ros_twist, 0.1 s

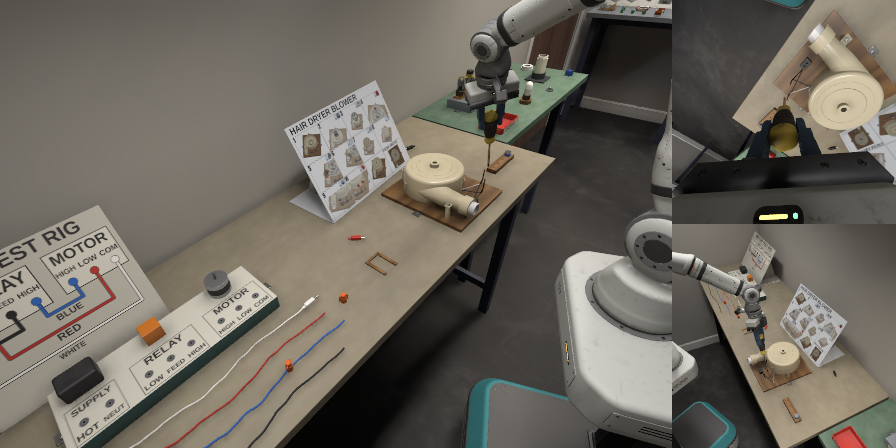R 357 -383 261, -13 -31 -94, 92 32 -23, 32. Base. Camera 395 580 701, 31 -70 -64, -94 -33 -8

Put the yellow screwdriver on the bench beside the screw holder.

twist: {linear: {x: -0.060, y: -0.096, z: -0.038}, angular: {x: -0.03, y: 0.57, z: 1.02}}
gripper: {position: 0.022}
cmd_vel: {linear: {x: 0.000, y: 0.000}, angular: {z: 0.00}}
